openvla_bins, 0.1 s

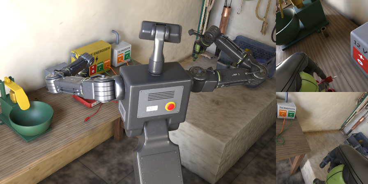R 310 -195 1913, -25 81 53, 0 -55 84, 15, tips 15 26 124, 15 69 125, 6 43 74, -10 40 66, -21 39 60. L -388 -9 2004, -11 66 75, 71 -48 53, 0, tips 16 -36 124, 16 -57 125, 7 -45 63, -10 -43 56, -22 -42 51. Base. Camera 1181, 8 -83 -55

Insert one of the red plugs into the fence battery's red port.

128 128 128 128 128 128 38 128 128 128 128 128 128 128 128 128 128 128 128 128 128 128 125 128 131 129 126 126 0 128 128 128 128 128 128 128 128 128 128 128 128 128 128 128 128 128 128
